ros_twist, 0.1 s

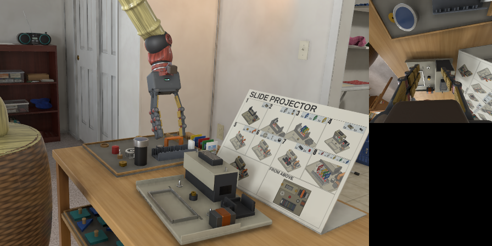R 529 -133 148, -11 -41 -91, 97 -25 0, 62. Base. Camera -126 -936 435, 64 73 -24, 76 -65 5

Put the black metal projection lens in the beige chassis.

twist: {linear: {x: -0.033, y: 0.242, z: -0.011}, angular: {x: -0.70, y: 0.20, z: 0.02}}
gripper: {position: 0.062}
cmd_vel: {linear: {x: 0.000, y: 0.000}, angular: {z: 0.00}}
